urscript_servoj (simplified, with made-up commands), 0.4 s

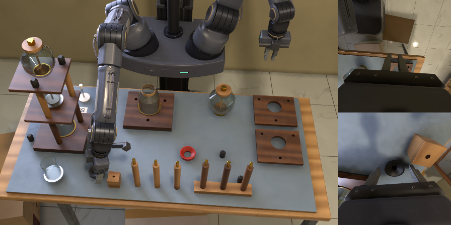R joints -13 68 -27 54 -11 57 78, 660 -230 34, 9 -24 -97, 94 35 0, 81. L joints 1 -24 -38 133 -37 58 -21, 170 400 157, 0 0 -100, 0 100 0, 18. Torso joints 504. Base. Camera 1317 86 1280, -60 -5 -80, -7 100 0
right: servoj([-0.2348, 1.1849, -0.4659, 0.9430, -0.1999, 1.0000, 1.3654])
right: rq_move(66)
left: servoj([0.0178, -0.4263, -0.6711, 2.3292, -0.6390, 1.0118, -0.3622])
left: rq_move(214)
set_torso([0.504])
set_base([0.000, 0.000, 0.0000])

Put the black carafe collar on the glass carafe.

right: servoj([-0.2333, 1.1861, -0.4659, 0.9417, -0.2000, 1.0000, 1.3644])
right: rq_move(159)
set_base([0.000, 0.000, 0.0001])
